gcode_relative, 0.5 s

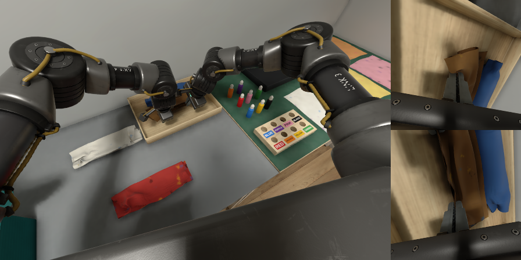R 658 -117 31, 41 23 -88, 85 25 46, 2. L 621 14 30, 45 11 -89, 85 25 46, 3. Base. Head -14 55. Camera 120 -18 589, 56 -14 -82, -24 -97 0

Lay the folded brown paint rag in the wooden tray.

T1 G91 G1 X-3.2 Y-1.1 Z-4.1 A0.0 B0.0 C0.0 S3.8
T2 G91 G1 X-3.1 Y-0.7 Z-3.5 A-0.1 B0.2 C0.0 S3.9
